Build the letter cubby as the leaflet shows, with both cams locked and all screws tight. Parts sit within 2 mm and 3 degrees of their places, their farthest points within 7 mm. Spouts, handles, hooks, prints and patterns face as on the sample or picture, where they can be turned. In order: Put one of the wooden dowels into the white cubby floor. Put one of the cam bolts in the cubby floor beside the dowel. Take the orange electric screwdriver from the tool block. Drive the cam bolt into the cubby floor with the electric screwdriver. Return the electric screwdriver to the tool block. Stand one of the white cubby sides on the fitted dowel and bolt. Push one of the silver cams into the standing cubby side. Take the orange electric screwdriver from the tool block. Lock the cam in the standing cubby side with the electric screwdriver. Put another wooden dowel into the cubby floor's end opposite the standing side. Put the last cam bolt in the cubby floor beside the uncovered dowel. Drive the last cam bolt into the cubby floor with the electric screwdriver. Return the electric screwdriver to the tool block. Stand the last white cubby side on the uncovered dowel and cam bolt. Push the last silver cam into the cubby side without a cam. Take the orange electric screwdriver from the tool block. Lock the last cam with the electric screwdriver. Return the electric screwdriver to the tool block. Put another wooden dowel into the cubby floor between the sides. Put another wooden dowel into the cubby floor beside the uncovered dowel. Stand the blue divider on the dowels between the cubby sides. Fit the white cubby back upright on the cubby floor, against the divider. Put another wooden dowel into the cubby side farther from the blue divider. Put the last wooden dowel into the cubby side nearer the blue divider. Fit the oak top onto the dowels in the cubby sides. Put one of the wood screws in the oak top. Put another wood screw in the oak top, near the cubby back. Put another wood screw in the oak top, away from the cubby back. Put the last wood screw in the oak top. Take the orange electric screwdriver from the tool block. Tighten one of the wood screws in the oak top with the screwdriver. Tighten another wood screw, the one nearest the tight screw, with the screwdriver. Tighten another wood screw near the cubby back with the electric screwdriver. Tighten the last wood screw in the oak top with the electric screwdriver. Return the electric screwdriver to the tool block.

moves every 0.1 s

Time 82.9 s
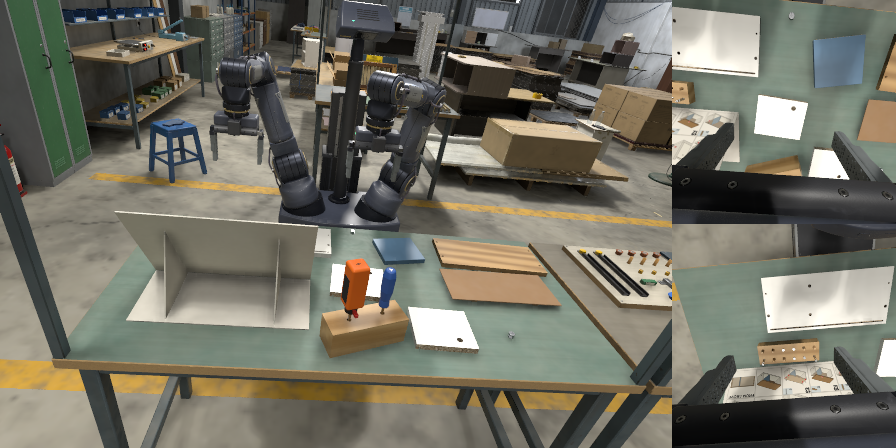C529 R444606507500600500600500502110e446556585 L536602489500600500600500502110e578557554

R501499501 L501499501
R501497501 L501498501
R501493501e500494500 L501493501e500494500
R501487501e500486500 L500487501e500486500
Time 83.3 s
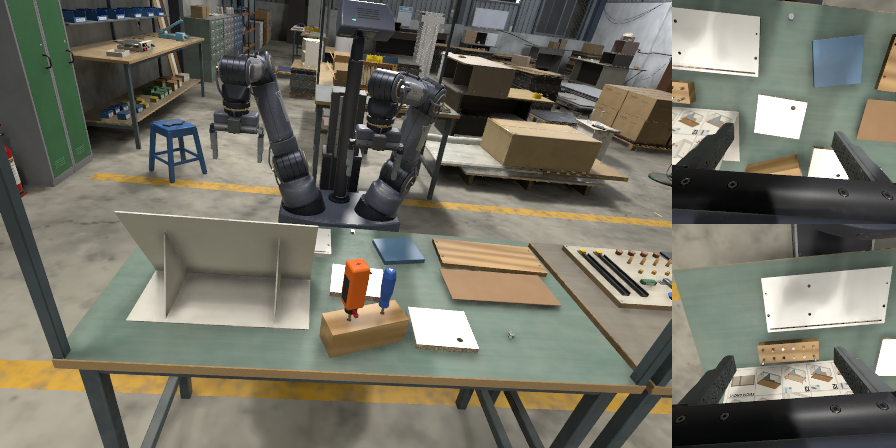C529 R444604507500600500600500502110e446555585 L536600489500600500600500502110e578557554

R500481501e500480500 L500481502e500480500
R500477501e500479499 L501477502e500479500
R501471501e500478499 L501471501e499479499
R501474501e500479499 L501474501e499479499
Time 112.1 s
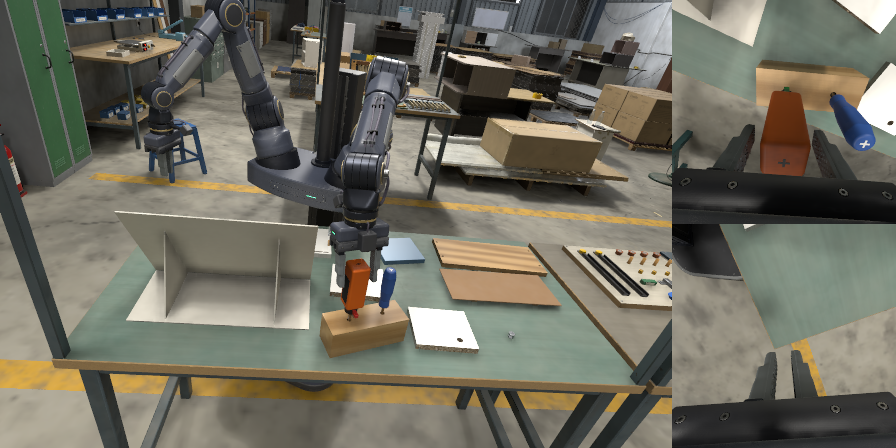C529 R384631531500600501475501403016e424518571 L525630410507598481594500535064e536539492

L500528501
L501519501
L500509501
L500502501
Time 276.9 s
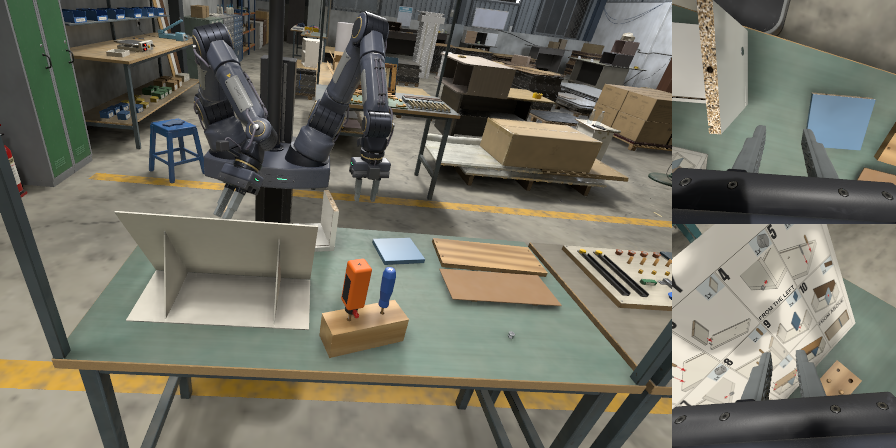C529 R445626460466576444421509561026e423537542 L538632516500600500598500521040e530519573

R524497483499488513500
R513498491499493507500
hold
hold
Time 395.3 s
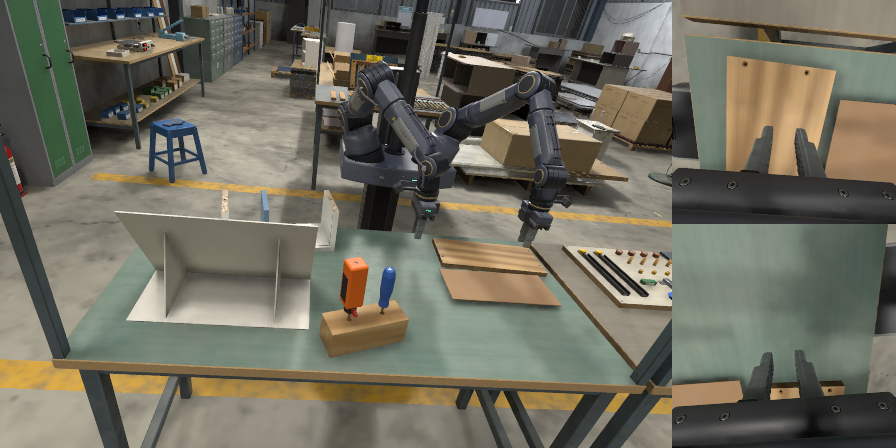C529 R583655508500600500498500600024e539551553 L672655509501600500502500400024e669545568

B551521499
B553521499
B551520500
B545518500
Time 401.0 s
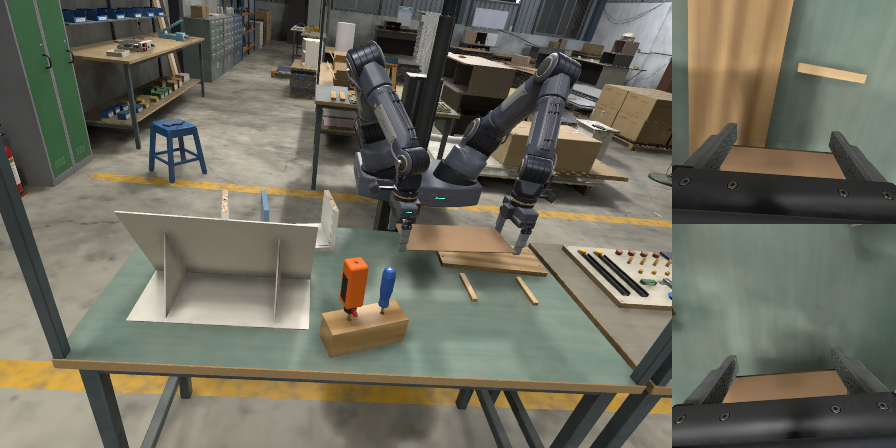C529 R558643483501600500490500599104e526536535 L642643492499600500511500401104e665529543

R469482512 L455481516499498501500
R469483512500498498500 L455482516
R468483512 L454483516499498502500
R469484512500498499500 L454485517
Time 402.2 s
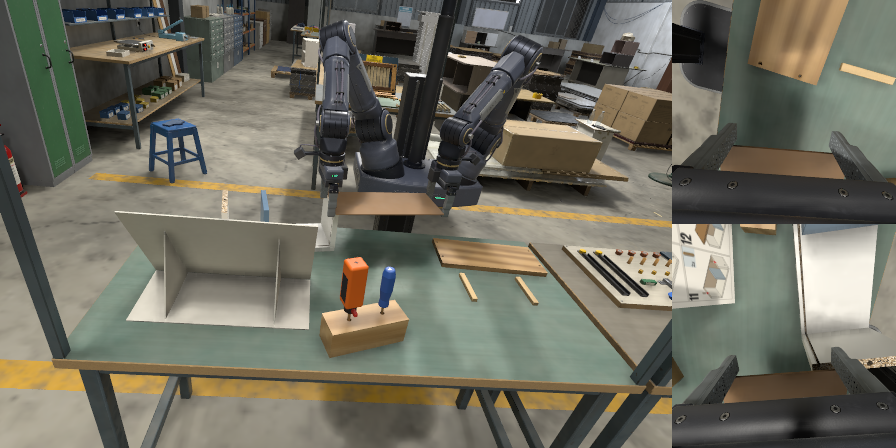C529 R507629496501600500481500598104e507526561 L590629512500600501519501402104e639522551

R468500513500498499500 L453498516
R471504513 L457502515498498503500
R476506511501499499500 L461504513
R490504507 L476502507
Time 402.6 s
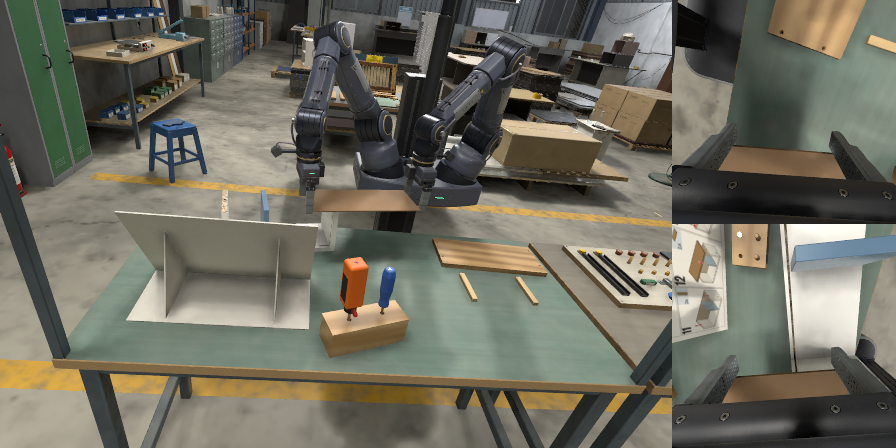C529 R492631500501600499479501598104e503527564 L575631518500600500521500402104e628524552

R502501504 L488499502
hold
L494497500499500502500
R507499502501500498500
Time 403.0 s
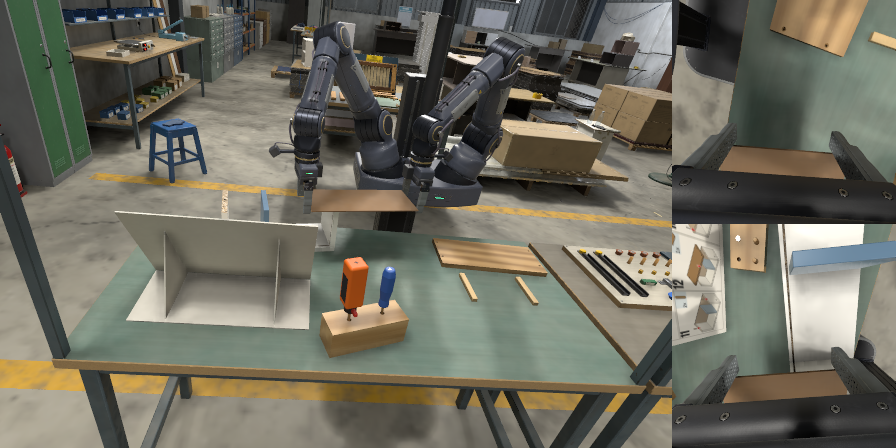C529 R492631500501600500479501598104e503528564 L575631518500600500521500402104e627524551

hold
R508499502
hold
B500499500
B500498500
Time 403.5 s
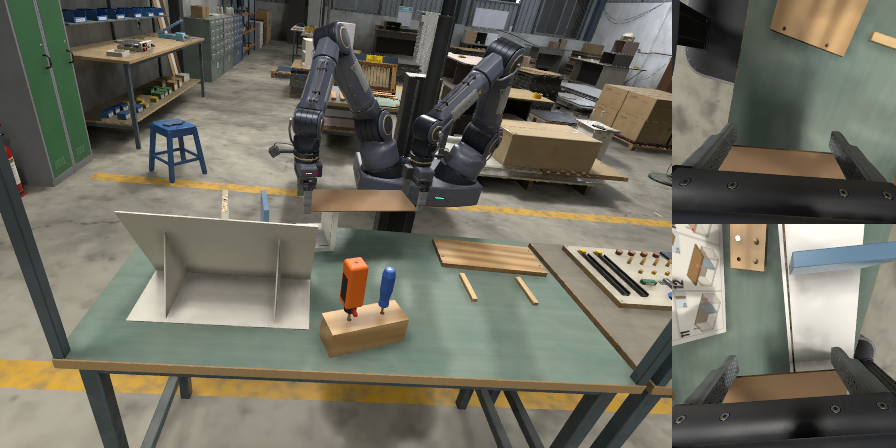C529 R492631500501600500479501598104e502528564 L574631518500600500522500402104e627524551

B499496500
B499495500
B499494500
B499492500
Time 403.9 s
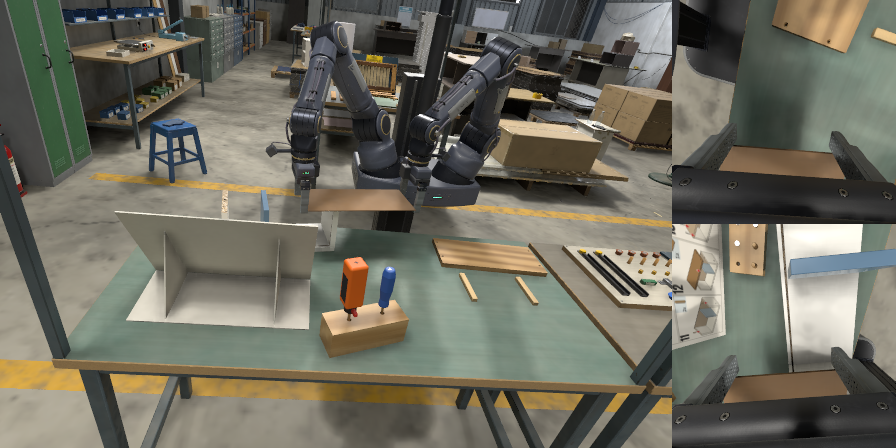C529 R490631500501600500479501598104e500528565 L572631518500600500521500402104e624524552

B498491500
B498491500
B498491500
B498490500
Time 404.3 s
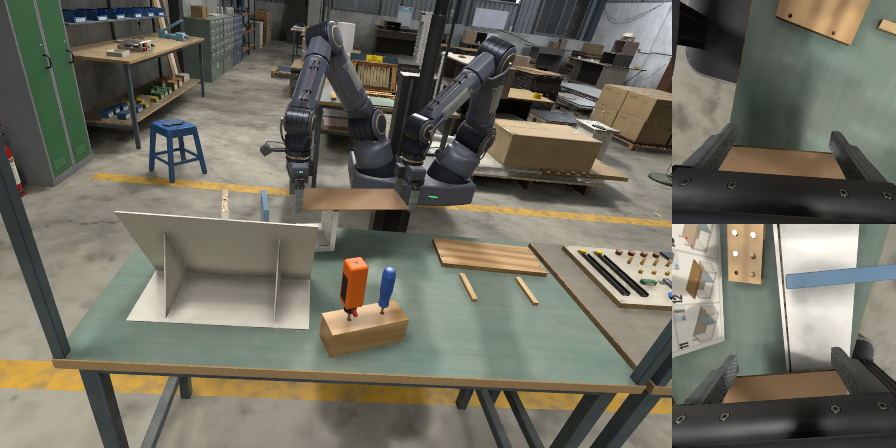C529 R486631501501600500479501598104e496528565 L568631519500600500522500402104e620524552

B498490499
B498490499
B498490500
B498491500
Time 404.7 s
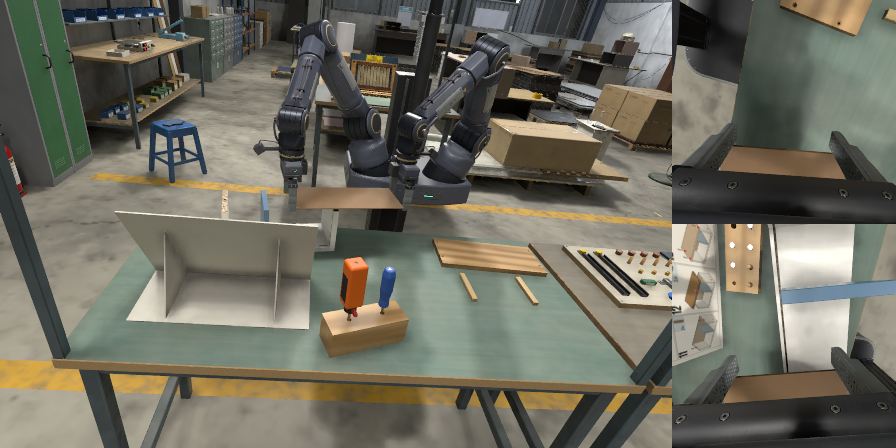C529 R481631502501600500479501598104e492528566 L564631520500600500521500402104e616524553

B499492500
B499494500
B499495500
B499496500
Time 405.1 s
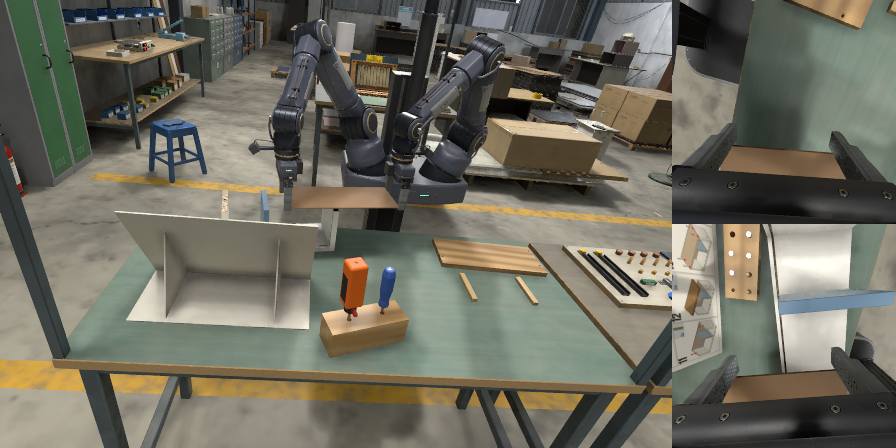C529 R478631502501600500479501598104e489528567 L561631520500600501521501402104e613524554

B500497500
hold
B500499500
B499498500
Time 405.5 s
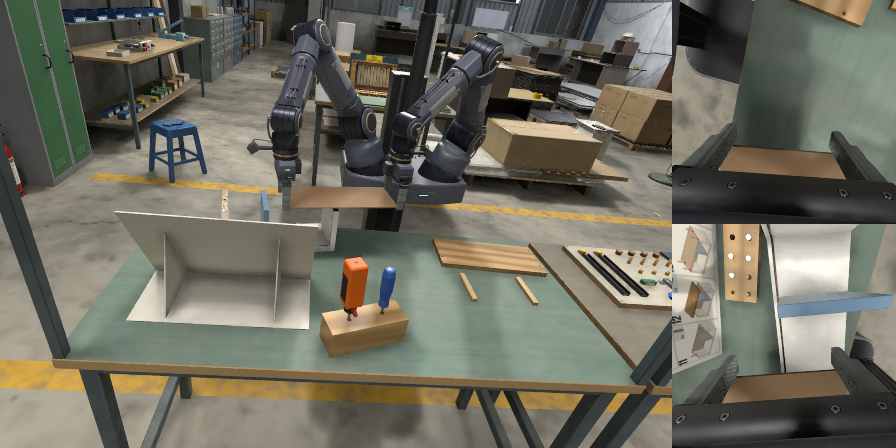C529 R477631502501600500479501598104e488528567 L560631520500600501521501402104e612524554

B499496500
B499495500
B499493500
B498492500
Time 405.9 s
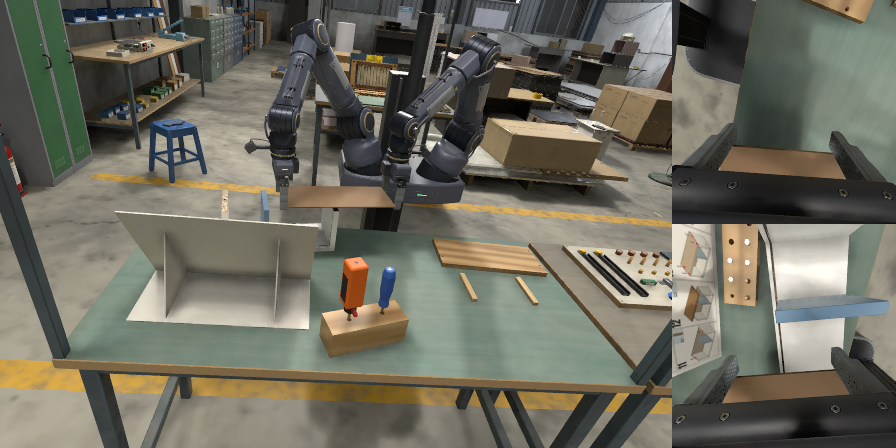C529 R475631503501600500479501598104e486528567 L558631521500600500521500402104e610524554

B498491500
B498491500
B498490500
B498490499
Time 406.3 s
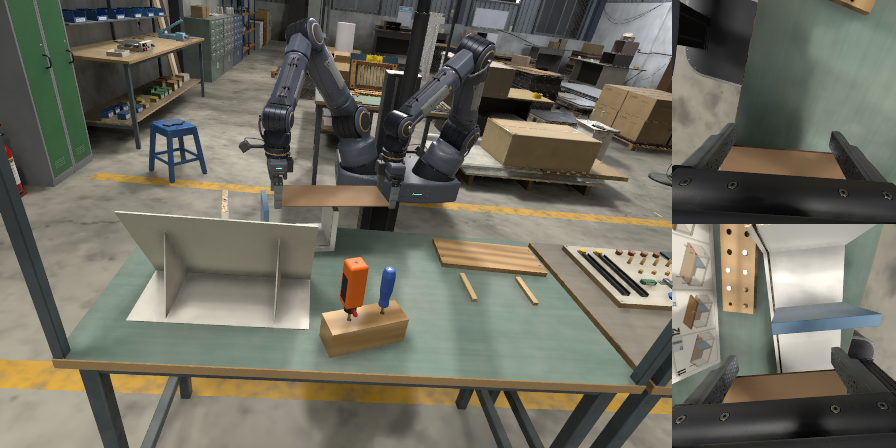C529 R471631504501600500479501598104e482528568 L554631522500600500521500402104e606524555

B499491499
B499491500
B498491500
B498492500
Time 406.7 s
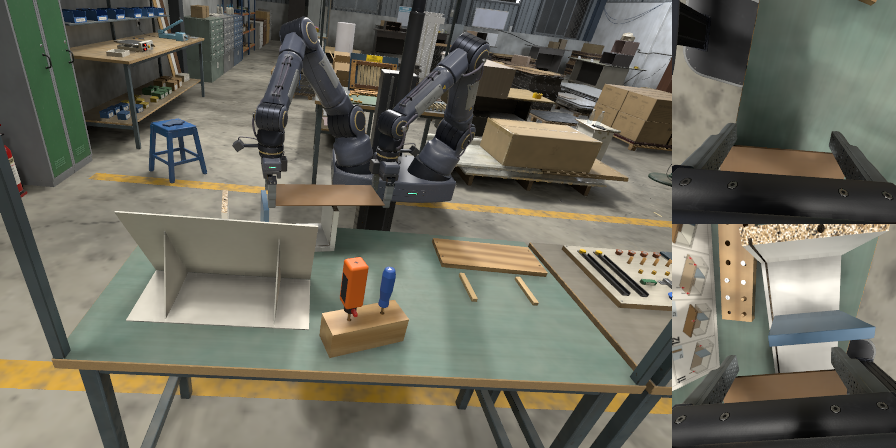C529 R467631504501600500479500598104e478528569 L550631522500600501521501402104e602524555

B499493500
B499494500
B499496500
B499498500
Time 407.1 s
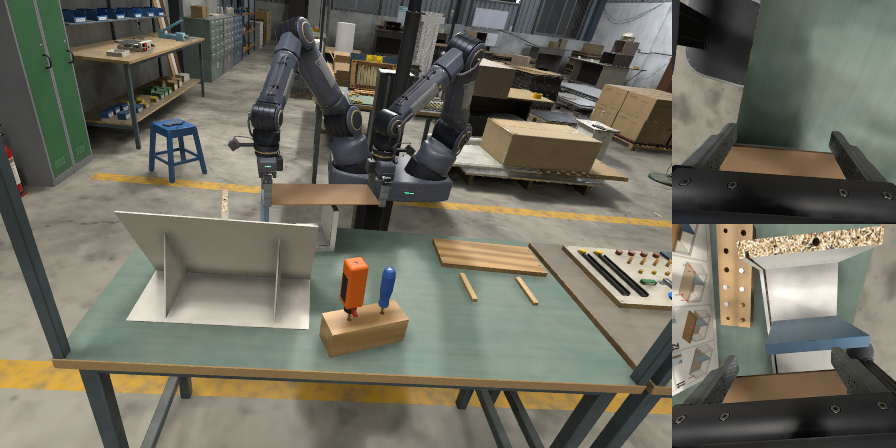C529 R464631505501600500479501598104e475528569 L547631523500600501521500402104e599524556

hold
B500499500
B500497500
B500496500
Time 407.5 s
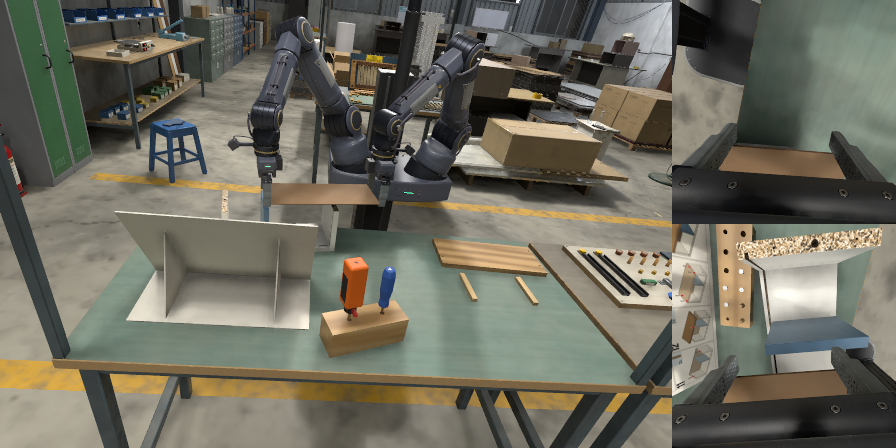C529 R464631505501600500479501598104e475528569 L547631523500600500521500402104e599524556

B499495500
B499493500
B498492500
B498491500
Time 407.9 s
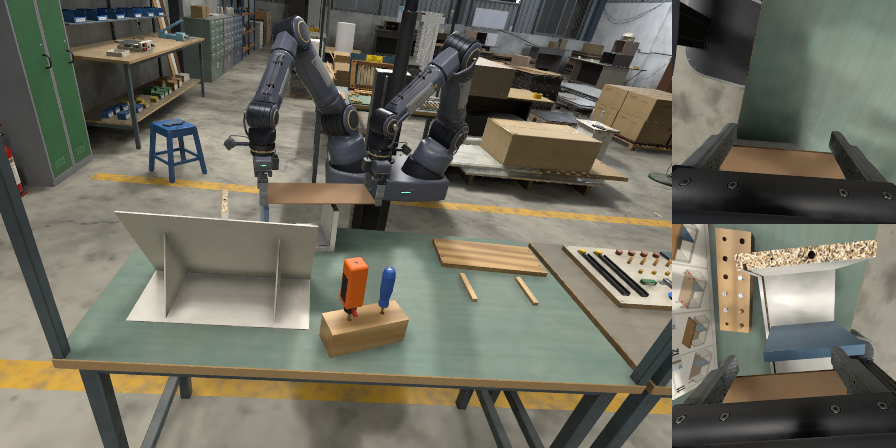C529 R461631506501600500479501598104e472528570 L544631523500600500521500402104e596524557

B498491500
B498490500
B498490499
B498490499
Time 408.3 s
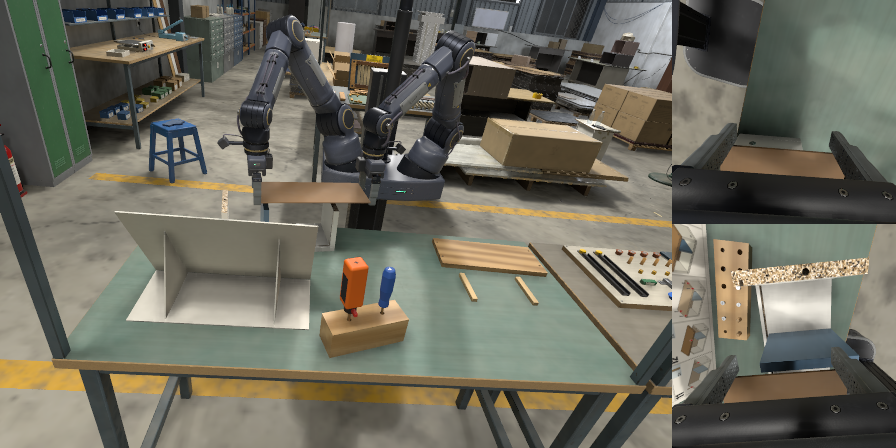C529 R456631507501600500479501598104e467528571 L539631524500600500521500402104e591524557

B498491500
B499491500
B499492500
B499493500
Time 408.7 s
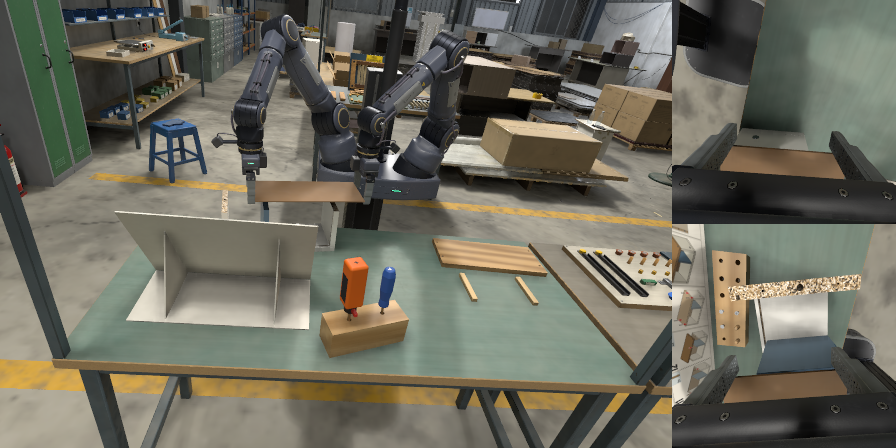C529 R452631507501600500479501598104e464528571 L535631525500600500521500402104e588524558

B499494500
B499495500
B499497500
hold
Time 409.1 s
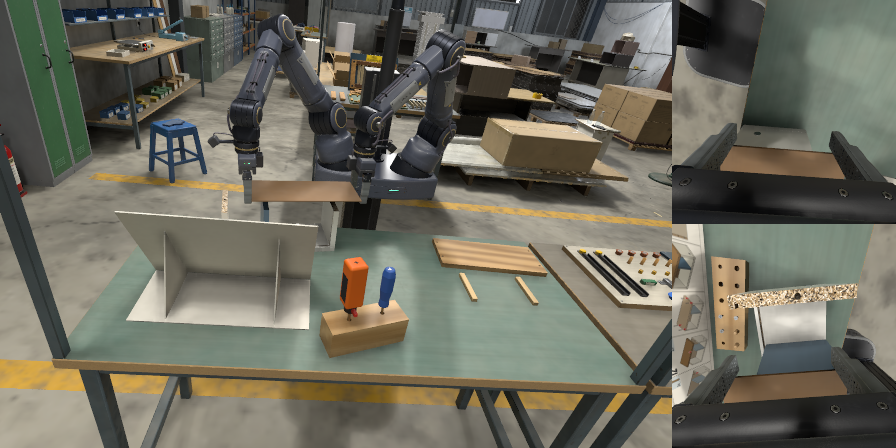C529 R450631508501600500479501598104e461528572 L533631525500600500521500402104e585524558

B500499500
B500498500
B499497500
B499495500
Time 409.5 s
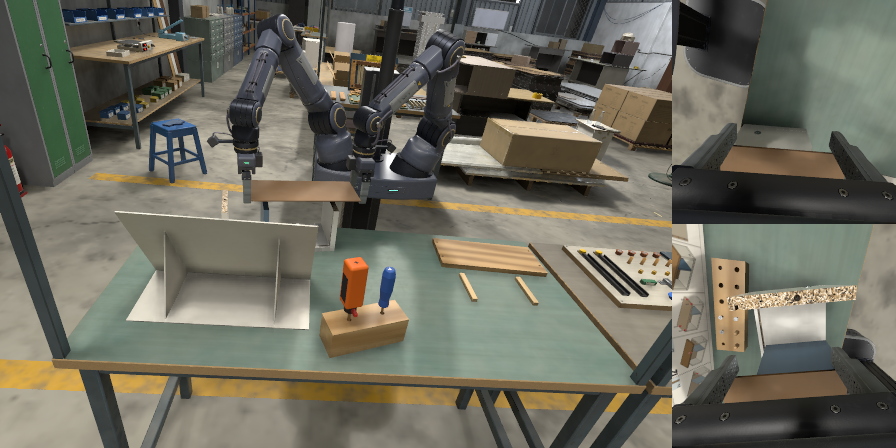C529 R450631508501600500479501598104e461528572 L532631525500600501521501402104e585524558

B499494500
B499493500
B498492500
B498491500
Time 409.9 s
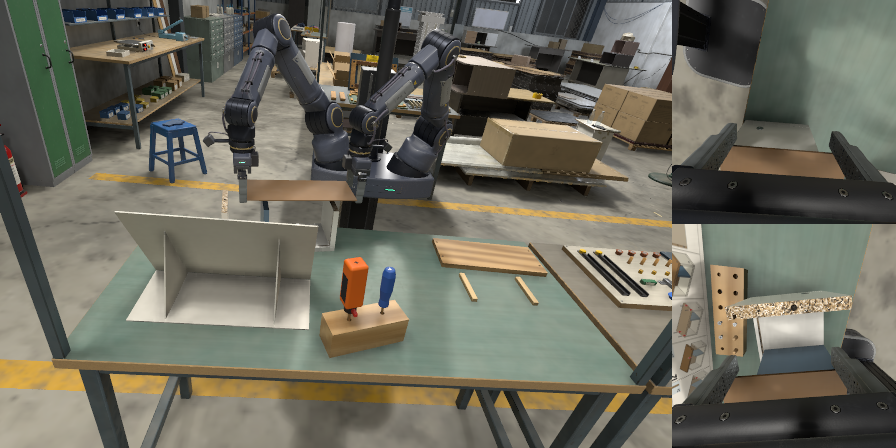C529 R447631508501600500479501598104e458528572 L529631526500600501521501402104e582524559

B498490500
B498490499
B498490499
B498490500
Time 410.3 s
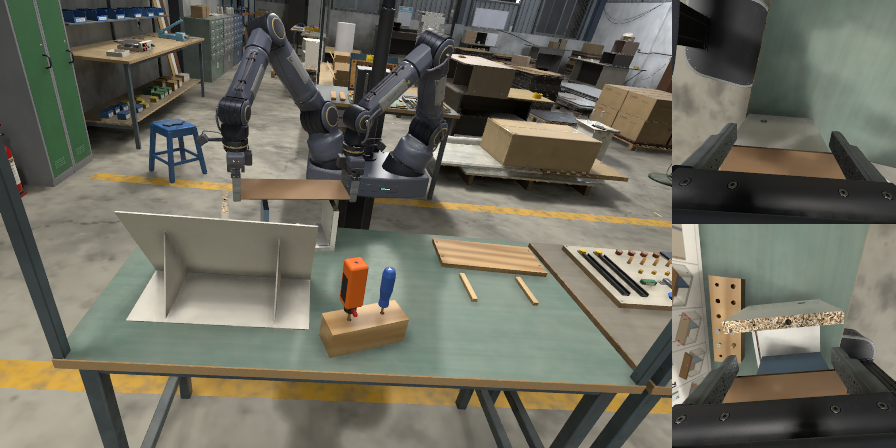C529 R442631509501600500479501598104e453528573 L525631527500600500521500402104e577524560

B498491500
B499492500
B499492500
B499493500
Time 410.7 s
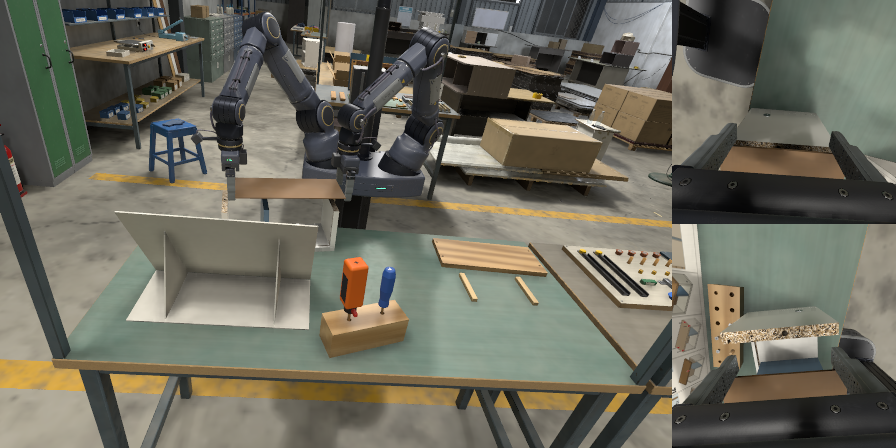C529 R438631510501600500479501598104e449528574 L521631527500600500521500402104e573524560

B499495500
B499497500
hold
B500499500
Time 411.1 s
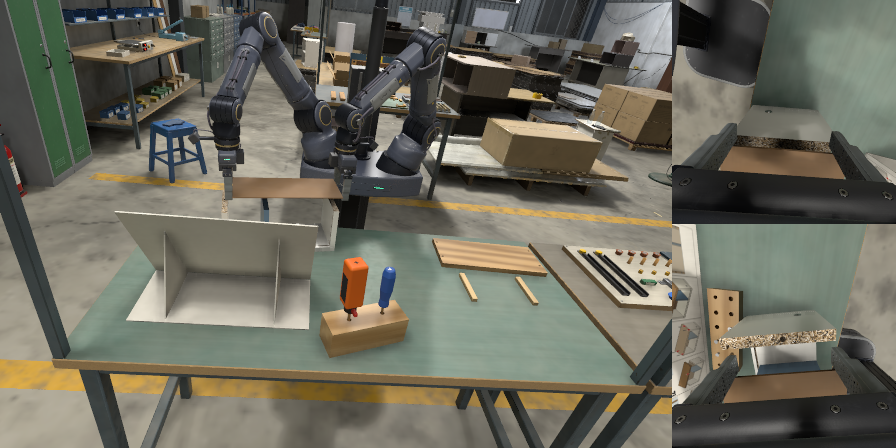C529 R437631510501600500479501598104e448528574 L520631528500600500521500402104e572524561

B500498500
B499495500
B499493500
B498492500
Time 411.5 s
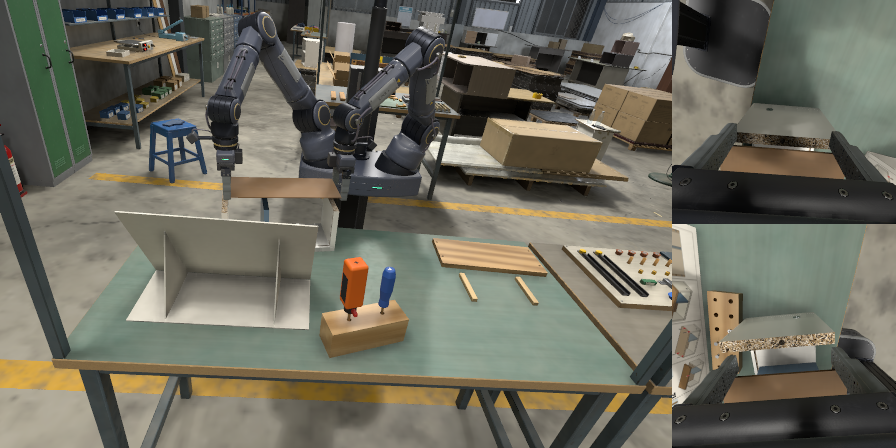C529 R434631511501600500479501598104e445528575 L517631528500600500521500402104e569524561

B498491500
B498491500
B499492500
B499494499
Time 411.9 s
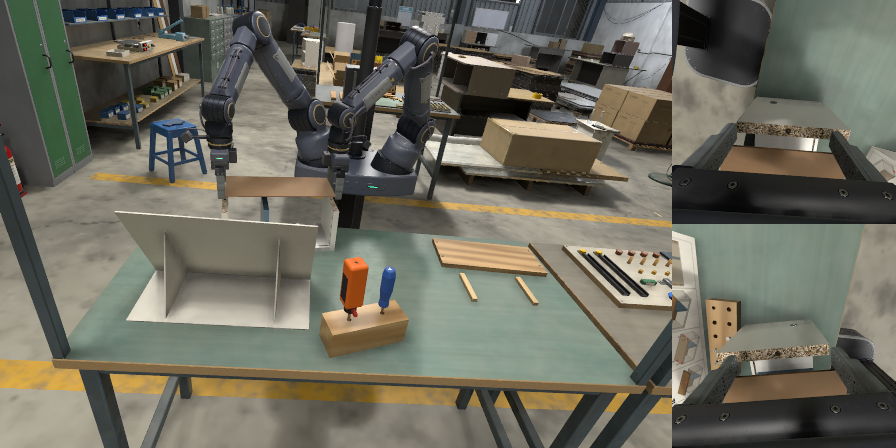C529 R431631511501600500479501598104e442528575 L514631529500600500521500402104e566524562

B499496499
hold
hold
hold
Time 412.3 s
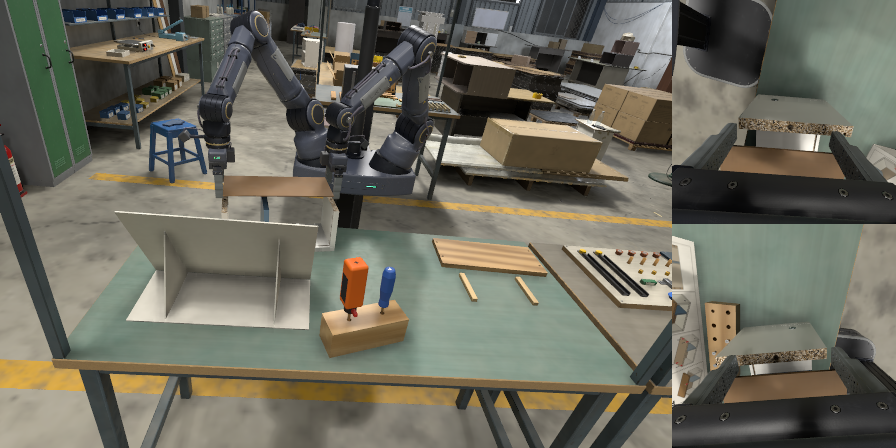C529 R430631512501600500479501598104e441528576 L513631529500600500521500402104e565524562

hold
hold
R509506502 L495503500
R510512501 L496509500
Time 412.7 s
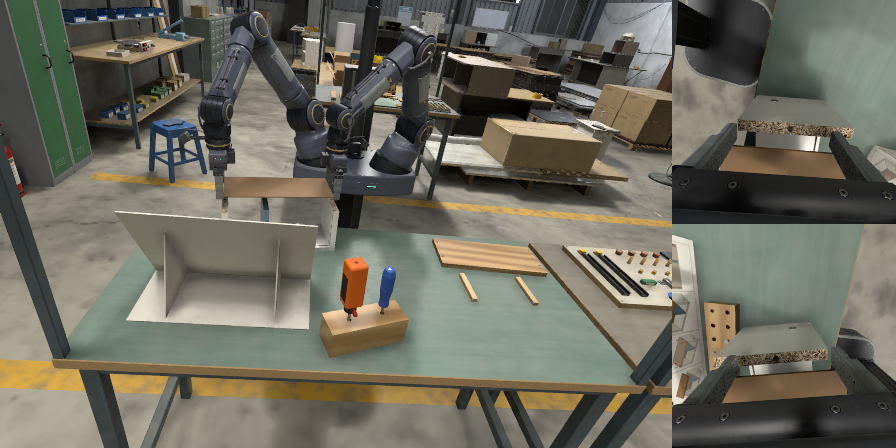C529 R430633512501600500479501598104e441528575 L513633529500600500521500402104e565524562

R510514500 L496512499
R510512500 L496510500499499502500
R509509501 L495508500
R508507502501500499500 L494504500
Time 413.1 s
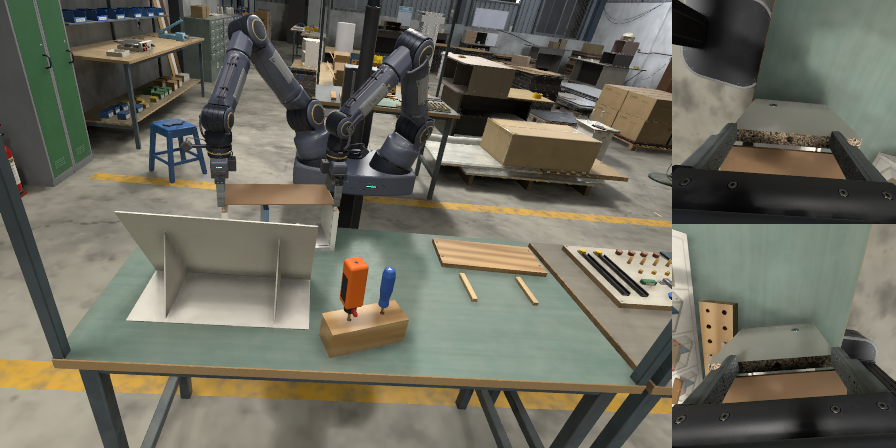C529 R431638511501600500479500598104e440530572 L514638529500600501522500402104e563526560

L494501500
hold
hold
R505501502 L497500500
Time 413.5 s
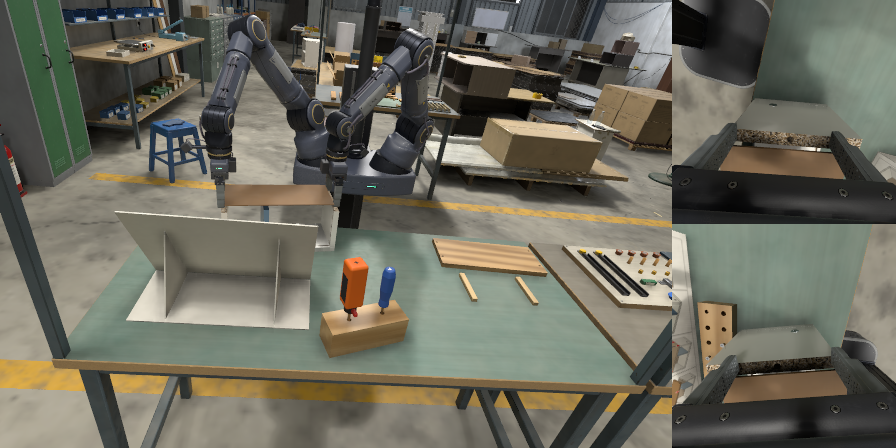C529 R431638511501600500479500598104e440530572 L513638529500600500522500402104e563526560

R502501501 L500500501
R500500501 L503499501
R497497500 L506497502
R495491500 L506490502
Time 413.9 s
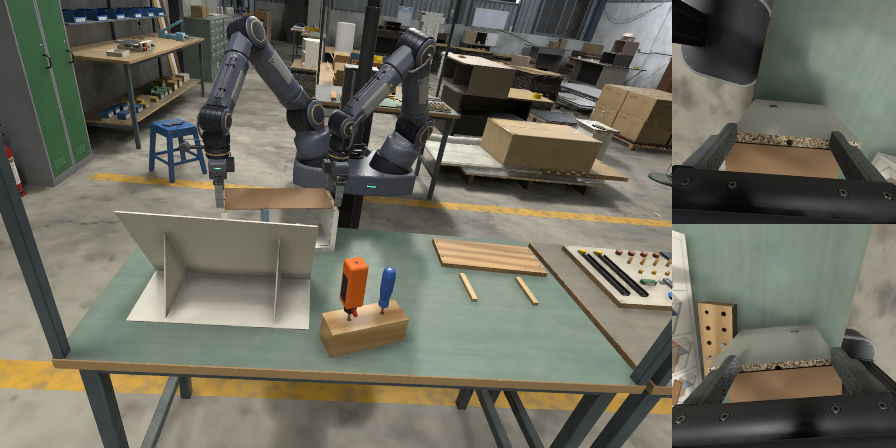C529 R430637511502600501479500598104e439531572 L515637529499600500522500402104e564526560

R497483501 L504483502
R499476501 L503477502
R500475501 L503475502
R500484501 L502484501
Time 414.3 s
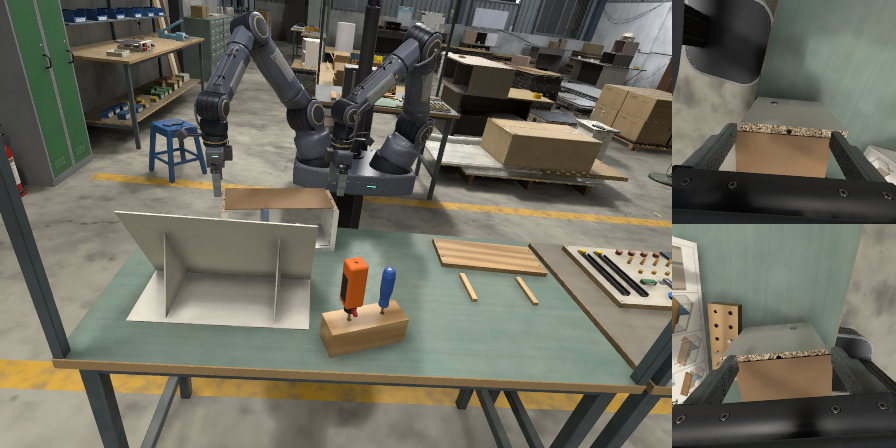C529 R429628511502600501479500598104e441528576 L516628530498600499522500402104e569522564

R500494501
L501499500
R501499501
hold
hold
